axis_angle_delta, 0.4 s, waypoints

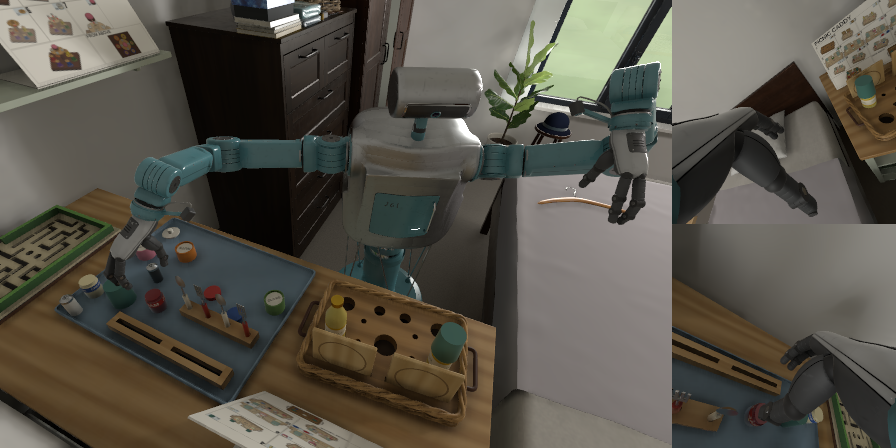R 513 -638 192, 0 1 -100, 78 -63 0, 68, tips 15 5 125, 21 89 125, 4 89 125. L 431 321 394, 0 0 -100, -100 0 0, 96, tips 15 12 123, 21 -106 124, 4 -106 125. Base. Camera 986 -222 778, -75 1 -66, -3 100 4

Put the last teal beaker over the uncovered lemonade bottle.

right position: -3.8 -11.4 -3.2; rotation: -0.03 -0.01 -1.00 12.5; thumb: 0.0 0.1 0.0; index: 0.0 0.0 0.0; middle: 0.0 0.0 0.0
left position: 0.0 0.0 0.0
base: 0.0 0.0 0.0
